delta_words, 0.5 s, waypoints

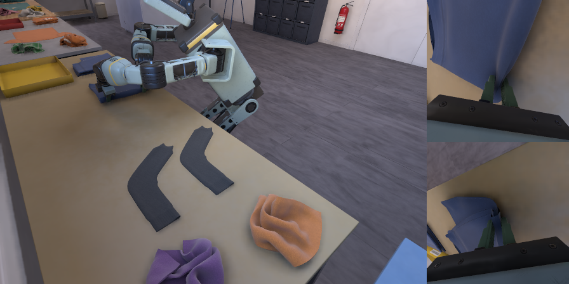R -396 607 1274, -28 90 34, 55 44 -71, 16. L -560 607 1160, -28 90 34, 56 44 -70, 15. Base. Camera 626, 0 61 79, 100 0 0

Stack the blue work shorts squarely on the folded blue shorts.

R left 1 down 2 away 1 tipaway 1 tipleft 1 close 9 L left 1 down 1 away 1 tipaway 1 tipleft 1 close 10 B500500500
